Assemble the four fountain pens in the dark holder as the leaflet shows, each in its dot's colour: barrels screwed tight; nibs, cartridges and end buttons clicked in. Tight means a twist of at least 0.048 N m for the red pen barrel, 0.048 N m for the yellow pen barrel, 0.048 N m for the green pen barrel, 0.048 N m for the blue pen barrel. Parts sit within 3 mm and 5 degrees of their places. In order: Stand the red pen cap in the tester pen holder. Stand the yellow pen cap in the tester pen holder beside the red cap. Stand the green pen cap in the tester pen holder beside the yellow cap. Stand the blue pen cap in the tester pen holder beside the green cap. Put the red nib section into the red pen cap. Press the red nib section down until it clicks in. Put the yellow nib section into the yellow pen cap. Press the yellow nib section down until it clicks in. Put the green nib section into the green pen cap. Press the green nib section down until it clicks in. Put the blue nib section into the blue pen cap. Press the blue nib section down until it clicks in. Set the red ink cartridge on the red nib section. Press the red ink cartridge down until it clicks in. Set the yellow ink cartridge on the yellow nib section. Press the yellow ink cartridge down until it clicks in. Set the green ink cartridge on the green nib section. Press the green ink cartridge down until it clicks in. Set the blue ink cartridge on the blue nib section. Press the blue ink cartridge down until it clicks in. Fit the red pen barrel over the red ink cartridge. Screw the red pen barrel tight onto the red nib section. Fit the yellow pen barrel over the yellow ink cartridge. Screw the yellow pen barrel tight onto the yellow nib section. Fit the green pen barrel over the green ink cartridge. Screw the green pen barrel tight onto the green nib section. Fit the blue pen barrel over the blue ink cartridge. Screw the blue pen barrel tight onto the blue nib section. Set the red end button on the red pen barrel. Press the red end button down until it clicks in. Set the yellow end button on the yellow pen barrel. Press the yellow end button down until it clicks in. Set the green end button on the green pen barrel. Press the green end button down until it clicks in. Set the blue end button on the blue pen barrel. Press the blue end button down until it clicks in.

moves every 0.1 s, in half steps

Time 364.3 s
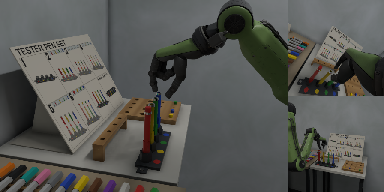C518 R517544404482598511416479551011t515528625i515564625m507543574r490540566e605545380

R518496587497536494500
R518498581497538494500i500501500
R517498577497538497500
R517498574497536497500
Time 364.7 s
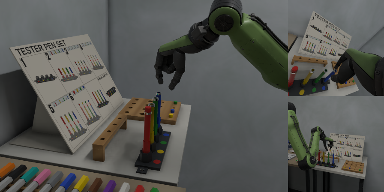C518 R520543420487598512432483571011t515528625i515565625m507543574r490540566e607539398

R516498573497536497500
R516500570497536497500
R515502568497536497500
R516504567497536497500
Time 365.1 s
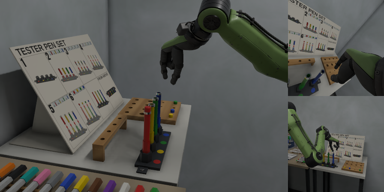C518 R524544434493599512452486587011t515528625i515565625m507543574r490540566e606534409

R516510567497536497500
R515520568497536497500
R516540570496534498500
R515560568496530498500
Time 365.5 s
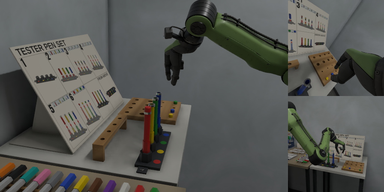C518 R527550448497599510475489596012t515528625i515565625m507543574r490540566e604530414

R515580560494520497500
R513592546494508497500
R509598527494498500500
R505594514494492500500
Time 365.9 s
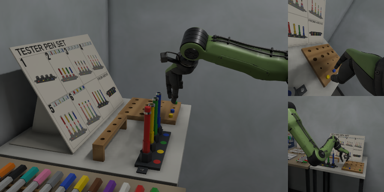C518 R529569456499600506479494598012t515528625i515565625m507543574r490540566e607531413

R503576506497490500500
R500556503497490500500
R500538500500490500500
R500526500500492500500
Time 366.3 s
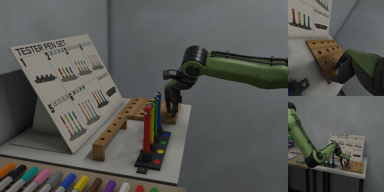C518 R529580457499600504472496596012t515528625i515565625m507543574r490540566e608533410

R501512499
R499504499
hold
hold
Rt501499500
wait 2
Rt501505500i500495500
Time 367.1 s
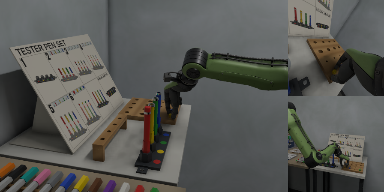C518 R529581457499600504471496596011t514528624i515565625m507543574r490540566e608533409

R500500503
Ri500495500
Rt501505500i501495500
Rt500504500i500495500
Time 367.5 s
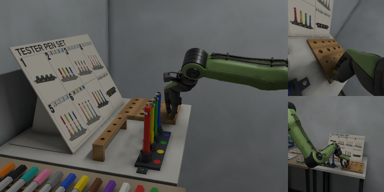C518 R529581457499600504471496596004t515533625i516560626m507543574r490540566e608533409

Rt500505500i500499500
Rt500503499i500496499
Rt501507498i501492497m500500498r500500498
Rt501507497i502491497m500500497r500500497
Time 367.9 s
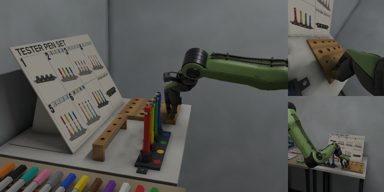C518 R529581457499600504471496596002t515534625i516559626m507543574r490540566e608533409

Rt501508497i502491497m500500497r500500497
Rm500500497r500500497
Rt501508498i501492498m500500497r500500497
Rt500506499i500494499m500500497r500500497
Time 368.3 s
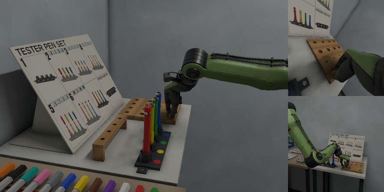C518 R529581457499600504471496596002t515534624i516558626m507544570r490541562e608533409

Rt500505499m500500497r500501498
Rt501505499m500500499
hold
hold
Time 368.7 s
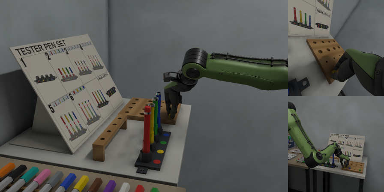C518 R529581457499600504471496596002t515534625i516558626m507544567r490541560e608533409

R500490500500504500500
R500476500500508500500
R499460499500512500500
R500448497500516500500
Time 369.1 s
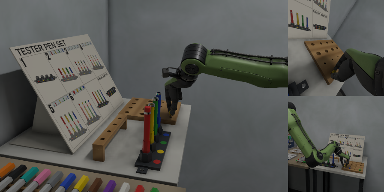C518 R529576457499600504476496597002t515534625i516558626m507544567r490541560e607532410

R497428494500520500500
R495410488500522500500
R491400478500518500500
R488400467
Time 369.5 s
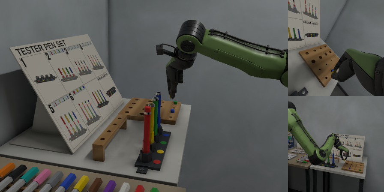C518 R528559455499600504490495599002t515534625i516558626m507544567r490541560e602530414

R483408450499494499500t500507498i501494498
R480424437499480499500i501493497
R477448431499470499500t500508498i501492497m500501499
R477468434500464500500t500509497m500501498r500501499
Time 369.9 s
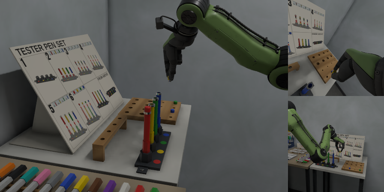C518 R524544443499600504479496598002t515534625i516558626m507544567r490541560e596531413

R478484436500462500500t500507498i501493498
R478494438500462500500t501505499i501495499r500500499
R477498437499464499500m500499501r500499501
R477500437499464499500
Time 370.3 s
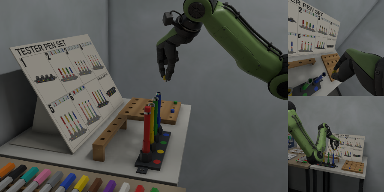C518 R520541431499600504454496589003t515534625i516558626m507544566r490542559e593536406

R477502434500462500500m500499502
R477502434500462500500
R478504433499464501500
R475504433499464501500
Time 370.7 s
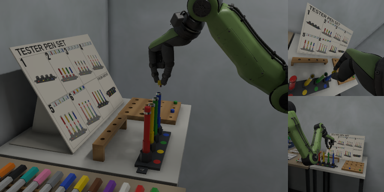C518 R515541417497600503433496574002t515534625i516558626m507543568r490541560e590541396

R477508434500464500500
R478510438500466500500
R486518456500476500500
R491524476500486500500
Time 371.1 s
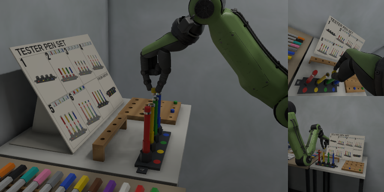C518 R511544406497600503418496557002t515534625i516558626m507543568r490541560e588544384

R496520490
hold
hold
hold
hold
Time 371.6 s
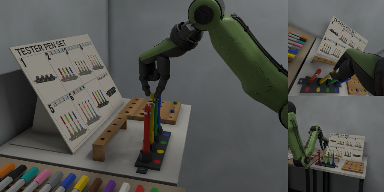C518 R511546405497600503416496555002t515534625i516558626m507543568r490541560e589545382

hold
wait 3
R499502499500500500500
R497506500
R497514500
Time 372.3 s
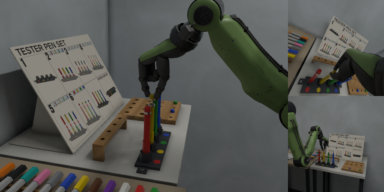C518 R510547405497600502416496555002t515534625i516558626m507543568r490541560e589545382

R499518499500498500500
R501518499
R500512500
hold
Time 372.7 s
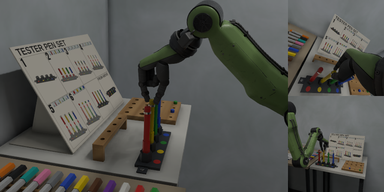C518 R510550405497600502416496554002t515534625i516558626m507543568r490541560e591545381

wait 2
Rt500503499i500497499
Rt500501500i500499500
R500500500t500498500i500502500
Rt500497500i500503500
Rt500496500i500504500
Rt500496500i499506500m500500502r500500502
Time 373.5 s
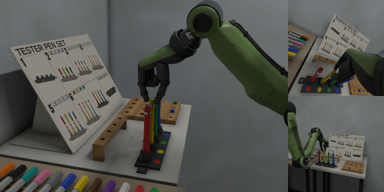C518 R510550405497600502416496554007t515531625i516561626m507543568r490541560e591545381

Rt500498500i499504500r500499504
Ri499502499m500501503r500499504
Ri500500499m500500502r500499504
Rt500501500m499500502
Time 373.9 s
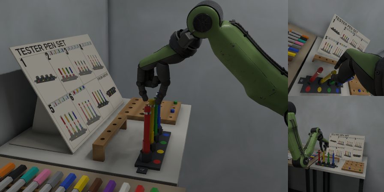C518 R510550405497600502416496554011t515528625i515565625m507544571r490540564e591545381

R500498500m499500502
Rm500500502
R501492499503498503500m500500502
R506484497507496510500
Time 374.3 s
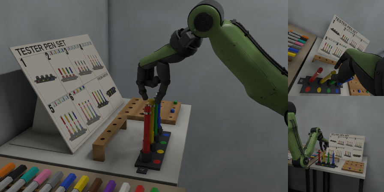C518 R510549405495600504415494553010t515529625i515565625m506544574r490540566e592545381

R514484495509494516500
R526490490511492520500
R529500487511490520500
R523506489509492519500
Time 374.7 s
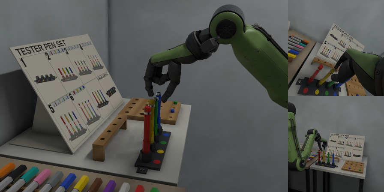C518 R515547403481598511414479547010t515529625i515565625m506544574r490540566e604546380

R513512493507494513500
R504512496503496506500
R501512499
R500512500
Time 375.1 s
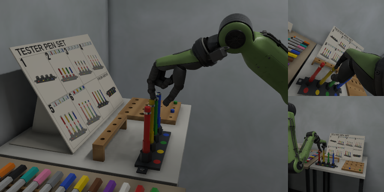C518 R515549402477596512414474545010t515529625i515565625m506544574r490540566e612545379

R503516500
R501524501i499498500
R503530503499498496500
R503536503
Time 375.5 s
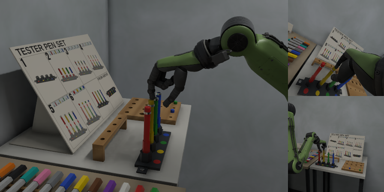C518 R516549402474596513415471543011t515529625i514568626m506544574r490540566e614544379

R503538503i500495500
Ri501493500
Ri501491499
Ri501489499
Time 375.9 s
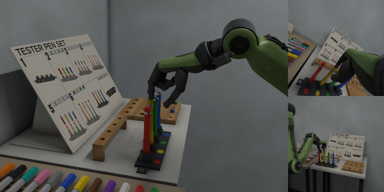C518 R516550402473595513415470543013t515529625i514571627m506544574r490540566e615544379

Ri502487498
Ri502486497
Ri502485497
Ri502484496
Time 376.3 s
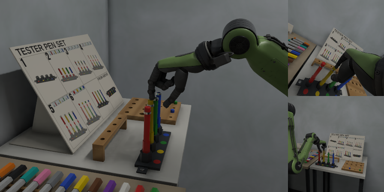C518 R516550402472595513415469543011t515529625i514568626m506544574r490540566e615544379

Ri502485497
Ri502486497
hold
R503524506t501498499i502490497
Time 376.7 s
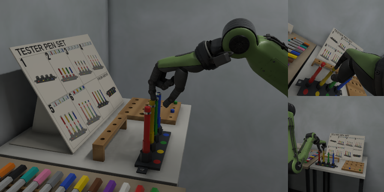C518 R516549402473595513415470543009t515529625i515564625m506544574r490540566e615544379

R503504506496504487500
R503486509495508488500t500499500
R502474511496510493500i501495499
R505472526497514494500i499505501
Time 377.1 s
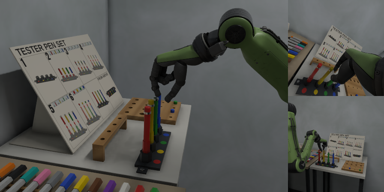C518 R516546404478597512416475548007t515528625i517556623m506544574r490540566e611544382

R512482549499522496500i498509503
R516494573499530496500i498509502
R517502585497534494500
R518504587496536496500
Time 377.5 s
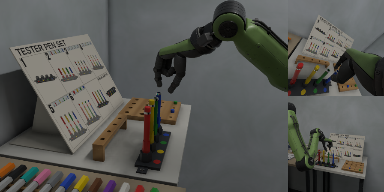C518 R520545419484598514427479565011t515528625i515565625m506544574r490540566e610539396

R518506584497538497500
R518506581497538497500
R519506578497538497500
R517506574497536497500
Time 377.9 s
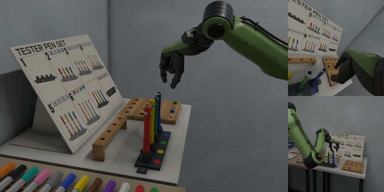C518 R524547435490598515447482583011t515528625i515565625m506544574r490540566e611533409

R516506573497536497500
R516504573499538499500
R516504570499538499500
R515506568499538499500
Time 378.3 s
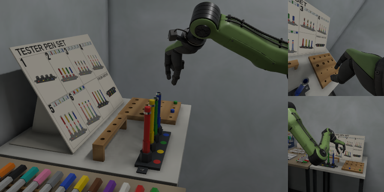C518 R527548449495599514470485594011t515528625i515565625m506544574r490540566e608528415

R515506568497538497500
R516506567497538497500
R516504567497536500500
R517506569499536501500
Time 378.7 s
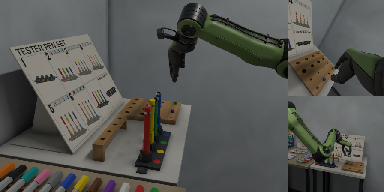C518 R530549463499599513496487599011t515528625i515565625m506544574r490540566e603526420

R517508571497536500500
R519516576497536500500
R518526584497536500500
R521544584496530501500
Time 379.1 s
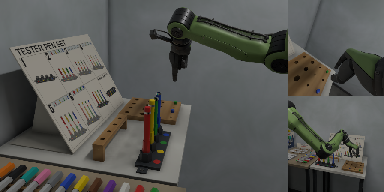C518 R533554479502600509521490597011t515528625i515565625m506544574r490540566e597522423

R520564577496520501500
R516582561496508501500
R511592541496496501500
R508586520496488501500
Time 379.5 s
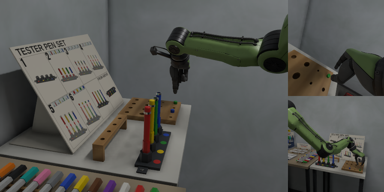C518 R536571490502600505525495597011t515528625i515565625m506544574r490540566e592522423

R504568507499486501500
R501548501499488501500
R501534499500490500500
R500522497500492500500
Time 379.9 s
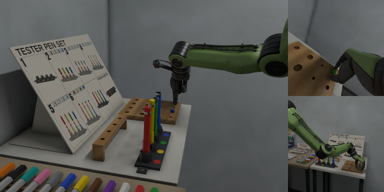C518 R537580491501600504518496598011t515528625i515565625m506544574r490540566e592524421

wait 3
Rt501499500
hold
Rt501498500
hold
hold
Rt500504500i500496500
R501500501
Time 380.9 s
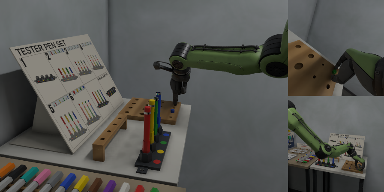C518 R536581490501600504517496599010t515529624i515564625m506544574r490540566e593525421

Ri500496500
Rt500504500i500496500
R500500503t500504500i500496500
Rt500504500i500499500
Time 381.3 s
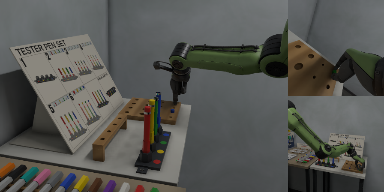C518 R536581491501600504517496599004t515533624i515560626m506544574r490540566e593525421

Ri500501500
Rt501504499i501495499
Rt501506498i501491498m500500497r500500497
hold
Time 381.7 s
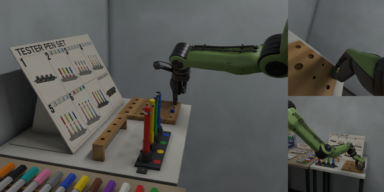C518 R536581491501600504517496599002t515534624i516559626m506544572r490540564e592525421

Rt501507498i501492498m500500497r500500497
Rm500500497r500500497
Rm500500497r500500497
Rm500500497r500500497
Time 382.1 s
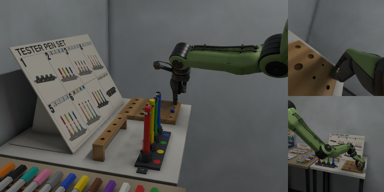C518 R536581491501600504517496599002t515534624i516558626m506544569r490540560e593525421

hold
Rt501508498m500500497r500501498
hold
hold
Rm500500498r500501499
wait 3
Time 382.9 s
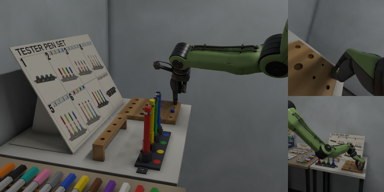C518 R536581491501600504517496599002t515534624i516558626m506544564r490542557e593525421

R501488501500506500500
R503476500500512500500
R500460497500516500500
R497450491500518500500
